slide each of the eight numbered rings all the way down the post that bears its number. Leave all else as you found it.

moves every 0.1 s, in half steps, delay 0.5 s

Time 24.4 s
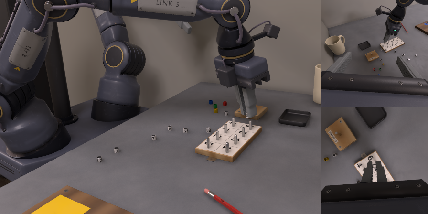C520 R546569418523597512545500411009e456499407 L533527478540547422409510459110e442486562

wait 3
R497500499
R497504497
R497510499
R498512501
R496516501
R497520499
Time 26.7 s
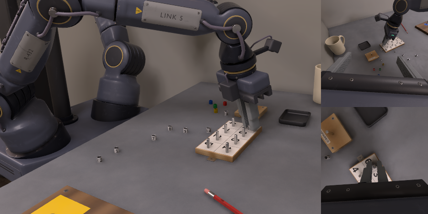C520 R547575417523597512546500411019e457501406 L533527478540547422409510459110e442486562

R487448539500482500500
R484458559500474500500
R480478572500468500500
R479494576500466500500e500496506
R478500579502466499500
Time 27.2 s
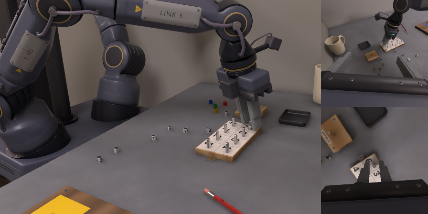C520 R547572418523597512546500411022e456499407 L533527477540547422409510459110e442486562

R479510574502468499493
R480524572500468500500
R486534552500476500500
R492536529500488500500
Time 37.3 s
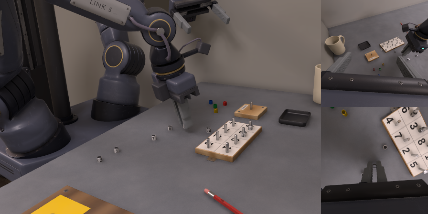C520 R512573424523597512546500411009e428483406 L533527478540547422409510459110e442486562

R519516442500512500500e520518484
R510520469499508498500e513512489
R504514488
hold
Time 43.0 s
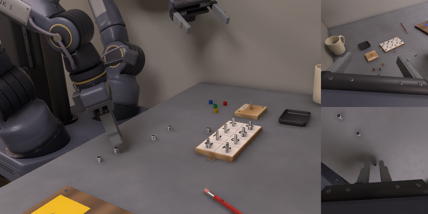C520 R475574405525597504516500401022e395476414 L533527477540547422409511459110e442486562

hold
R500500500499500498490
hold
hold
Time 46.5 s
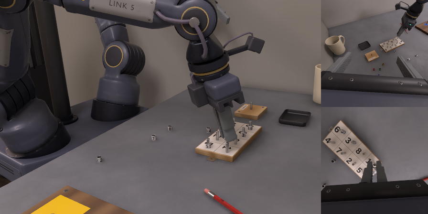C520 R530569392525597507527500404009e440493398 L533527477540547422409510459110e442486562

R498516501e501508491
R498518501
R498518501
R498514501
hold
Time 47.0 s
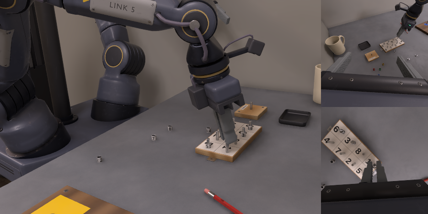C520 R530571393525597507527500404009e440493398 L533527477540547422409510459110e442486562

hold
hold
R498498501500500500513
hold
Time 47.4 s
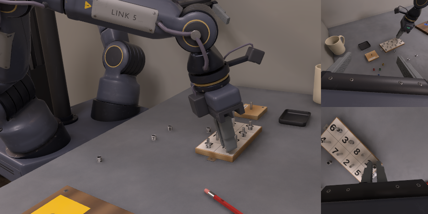C520 R530574393525597507527500404009e441495397 L533527477540547422409510459110e442486562

hold
hold
hold
hold
R498488501
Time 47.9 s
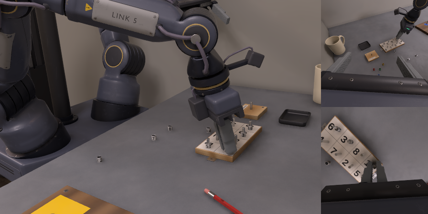C520 R530576393524597507527500404010e441495397 L533527477540547422409510459110e442486562

R496470500
R479454501499502498500
R452450503499506498500
R425460505500508500500
R404480506501512502500
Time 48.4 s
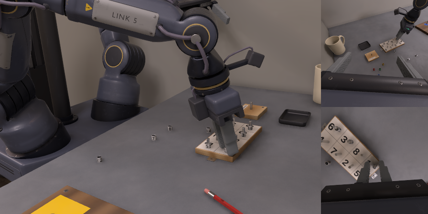C520 R530575393524597507527500404022e441495397 L533527477540547422409510459110e442486562

R396494507501512502500
R393498506500512500500
R393500506502512499500
R394500508500512500500
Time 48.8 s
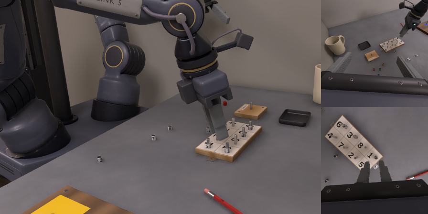C520 R521566393526597506523499403022e431488400 L533527477540547422409510459110e442486562

R396500507501512502500
R396500507501512502500
R401508505501512502500
R415522506500510500500
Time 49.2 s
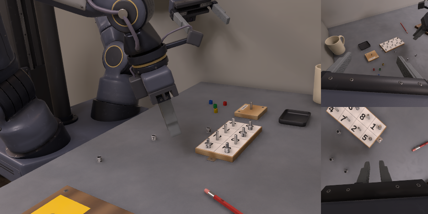C520 R498565394526596504514500401022e411480405 L533527477540547422409510460110e442486562

R436534505500508500500
R465538503
R489528500
R498514501
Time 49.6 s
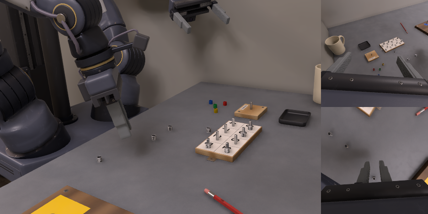C520 R476566395526596501505500400022e393476415 L532527477540547422409510460110e442486562

R498504501
hold
hold
hold
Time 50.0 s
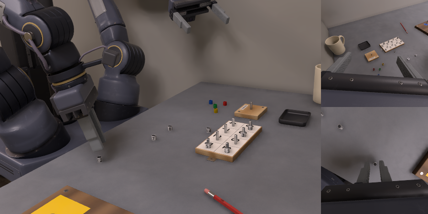C520 R468573396526596500501500400022e389475418 L533527477540547422409511459110e442486562

hold
R502498499
hold
R503500501
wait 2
R498512501
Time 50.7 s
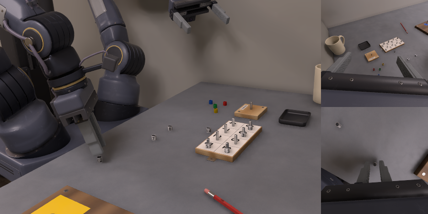C520 R468573396526597500502500400022e390475417 L532527477540547422409511459110e442486562

R498524501500500500495
R497524499
R497516499
R498508501
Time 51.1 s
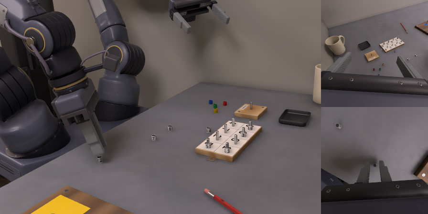C520 R468574396526597500502500400022e390475417 L533527477540547422409511459110e442486562

hold
hold
R498500501500500500490
hold
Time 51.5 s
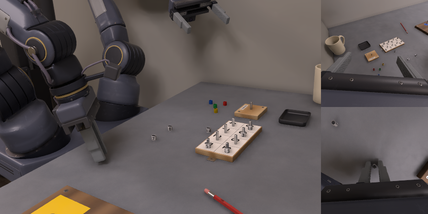C520 R468578396526597500502500400017e392476415 L533527477540547422409511459110e442486562

hold
hold
R500496500500500500497
R500480500500500500497
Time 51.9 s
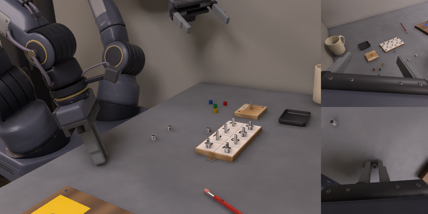C520 R468579396526597500502500400010e392476415 L533527477540547422409511459110e442486562

R503460501500500500497
R519442506500496500500
R540438509500494500500
R566456511500488500500
R587482516500484500500
R601494518500482500500e580516446
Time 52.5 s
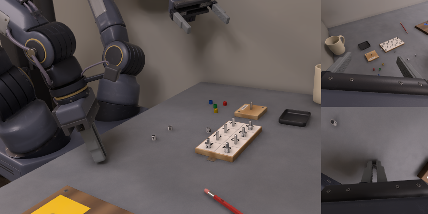C520 R468576396526597500502500400009e390475417 L533527477540547422409511459110e442486562

R601498518500484500500
R598500517500484500500
R601498520499482498500
R599500518499484498500
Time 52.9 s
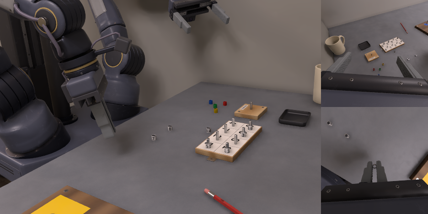C520 R478565398526597502508500400009e397476413 L532527478541547422409511459110e442486562

R599500518499484498500
R592504517500484500500
R580508515500486500500
R558516512499490498500
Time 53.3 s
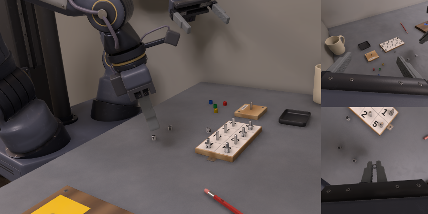C520 R500565402525597505521500402009e415481404 L533527477541547422409511459110e442486562

R533520507499494498500
R511514502
hold
hold
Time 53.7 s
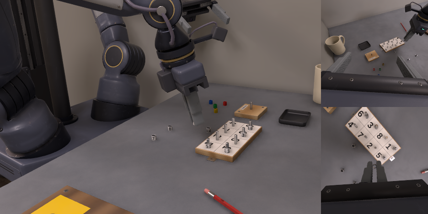C520 R521566405524597508532500405009e434488402 L533527477541547422409511459110e442486562

hold
hold
hold
hold
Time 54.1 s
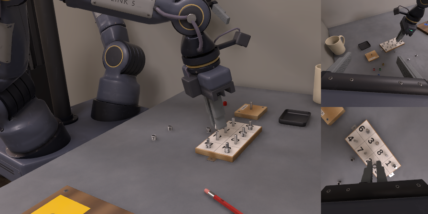C520 R528569407524597509536500407009e439490401 L533527477540547422409510459110e442486562

R496498500
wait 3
R498502501
R498506501
R498508501
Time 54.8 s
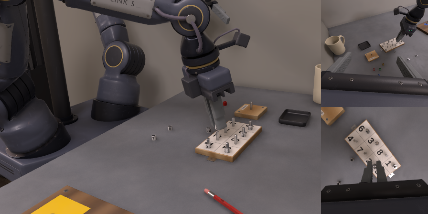C520 R527569407524597509536500407009e438490401 L533527477540547422409510459110e442486562

R498510501
R498516501
R498520501
R496518501e503508490
R496514501
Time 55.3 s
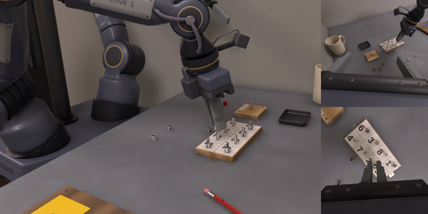C520 R527570407524597509536500407009e438490401 L533527477540547422409510459110e442486562

hold
hold
hold
R498498501500500500513
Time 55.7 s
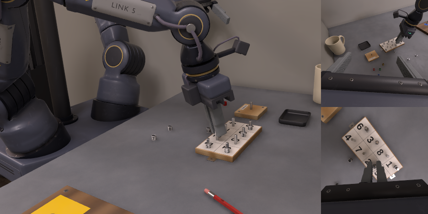C520 R527574406524597509536500407009e439491400 L533527477540547422409510459110e442486562

hold
hold
hold
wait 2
R498490501
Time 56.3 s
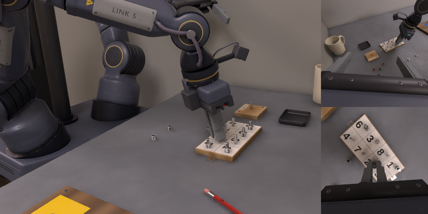C520 R527576407524597509536500407009e439492400 L533527477540547422409510459110e442486562

R498472501
R485456506
R463450514
R438458521
R418476527
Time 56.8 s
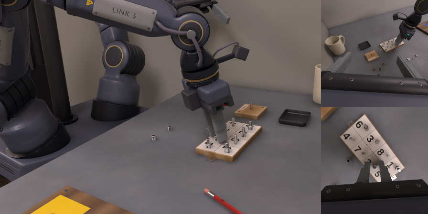C520 R527575407524597509536500407022e439492400 L533527477540547422409510459110e442486562

R409494530
R409500530
R416510527502498499500
R426526524
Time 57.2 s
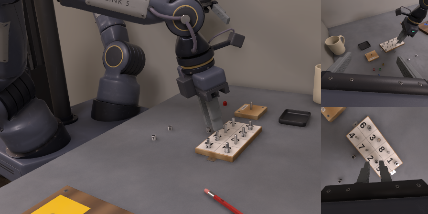C520 R522567408524597509536500407022e431486402 L533527477540547422409510459110e442486562

R449536517
R473536508
R491526504e505506490
hold
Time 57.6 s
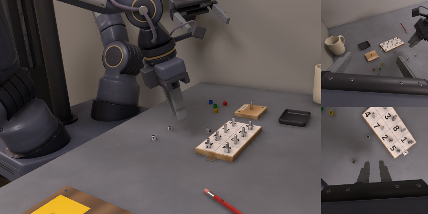C520 R506565414524597509536500407022e418480406 L533527477540547422409510460110e442486562

hold
hold
hold
R500500500
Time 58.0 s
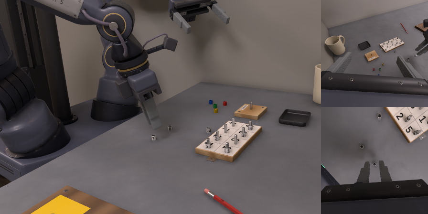C520 R494573417524596510537500407022e411479407 L533527478540547422409510459110e442486562

hold
R500500500
hold
hold
R498512501
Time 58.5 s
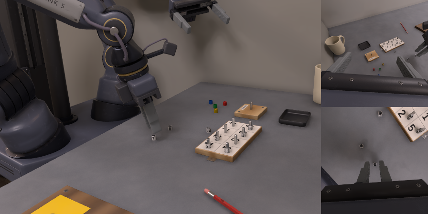C520 R494573418524597510537500407022e412479406 L533527477540547422409510459110e442486562

R498524501500500500495
R498524501
R500516500
R498508501
R498502501
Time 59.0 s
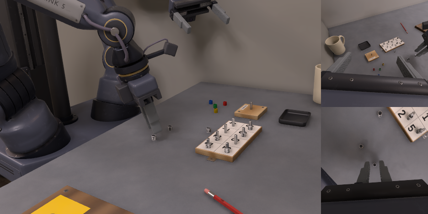C520 R494574417524596510537500407022e412479406 L533527478540547422409510459110e442486562

hold
R498498501498500501490
hold
hold
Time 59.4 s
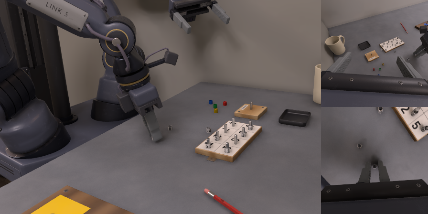C520 R494579418524597510537501407017e414480405 L533527477540547422409510459110e442486562

R500500500
R500496500502500499497
R500480500500500500497
R502460499500500500497
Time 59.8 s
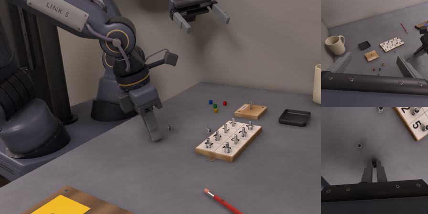C520 R494578418524597509537500407009e414480405 L533527477540547422409510459110e442486562

R517444500
R538436499500498500500
R567456496500496500500
R590482494500496500500
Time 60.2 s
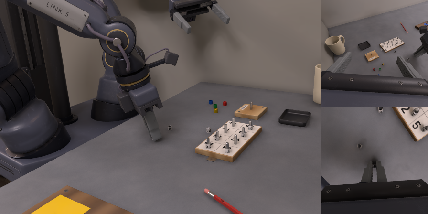C520 R494577417524597510537500407009e414480406 L533527477540547422409510459110e442486562

R600496494500496500500
R600500494499496498500e588538484
R593504493499496498500
R583510494499496498500
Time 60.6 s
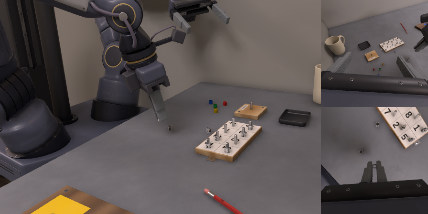C520 R503565417524597510538500407009e416480406 L532527478540547422409511459110e442486562

R559516497499496498500
R533520498
R513512500
R502504499
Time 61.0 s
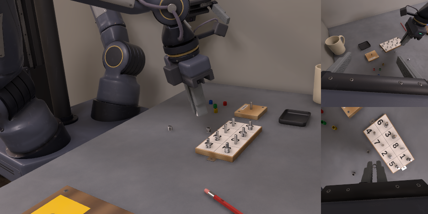C520 R524566415523597511541500409009e435487403 L533527477540547422409510459110e442486562

hold
hold
hold
hold
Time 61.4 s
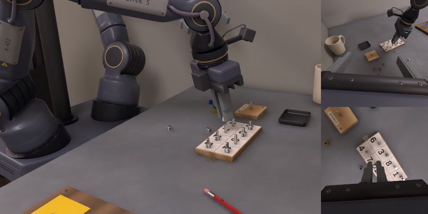C520 R533569415523597511542500409009e443492403 L533527477540547422409510459110e442486562

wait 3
R496502501
R496504501
R497508499
R497512499
R498516501
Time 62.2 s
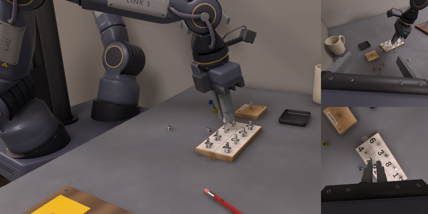C520 R533569415524597511542500409009e444492403 L533527477540547422409510459110e442486562

R498518501
R498518501
R498514501
hold
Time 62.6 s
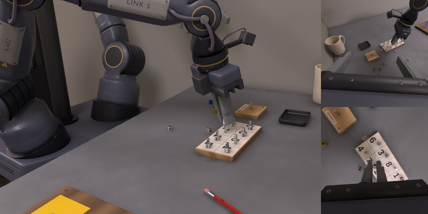C520 R533571415524597511542500409009e444493403 L533527477540547422409510459110e442486562

hold
hold
R498498501500500500513
hold
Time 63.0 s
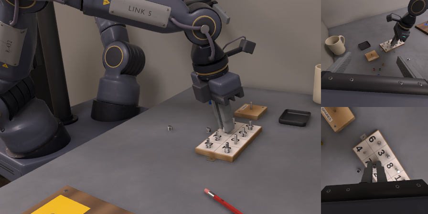C520 R533575415524597511542500409009e445493402 L533527477540547422409510459110e442486562

hold
hold
R496486501
R496464501500498500500
R493450509500488500500
